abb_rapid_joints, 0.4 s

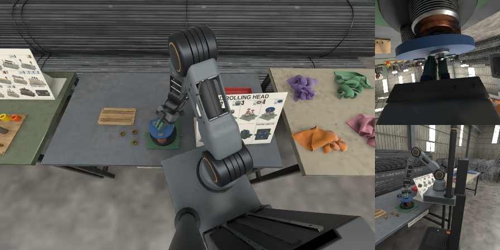R joints -6 42 121 58 52 21, 372 159 117, -29 64 -71, -92 -40 1, 8. Torso joints 572. Base. Head -20 63. Camera 0 145 800, 43 -16 -89, -34 -94 0
MoveAbsJ [-5.9,42.5,121.1,58.3,51.9,20.7], vmax, fine, tool0;
g_MoveTo 7.7;
Set_torso [572.0];
Set_base [0.0,0.0,0.0];
Set_head [-20.1,62.7];

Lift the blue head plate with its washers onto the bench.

MoveAbsJ [-5.7,36.2,122.8,55.5,54.6,25.3], vmax, fine, tool0;
g_MoveTo 40.0;
Set_base [-0.1,0.0,0.0];
Set_head [-20.0,62.6];
